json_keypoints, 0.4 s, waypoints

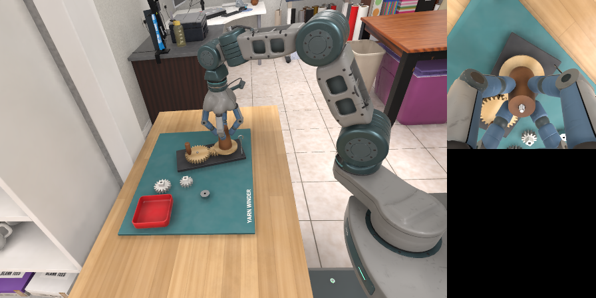R 501 -333 108, 0 0 -100, 4 100 0, 30, tips 0 -24 157, 25 0 157, 0 25 157, -24 0 156. Base. Camera 414 386 607, 10 -78 -62, -99 -5 -10
{"arm": {"points": [500.9, -332.5, 227.5, 499.9, -357.6, 107.6, 502.0, -307.6, 107.5], "thumb": [0.0, -24.3, 156.5], "index": [24.8, 0.0, 156.6], "middle": [0.0, 24.7, 156.9], "ring": [-24.3, 0.0, 156.2]}, "base": [0.0, 0.0, 0.000]}

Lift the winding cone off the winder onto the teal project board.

{"arm": {"points": [500.9, -331.4, 271.4, 500.1, -349.4, 151.5, 501.3, -314.4, 151.4], "thumb": [0.0, -15.3, 152.5], "index": [10.7, 0.0, 150.6], "middle": [0.0, 9.6, 149.9], "ring": [-11.2, 0.0, 151.2]}}
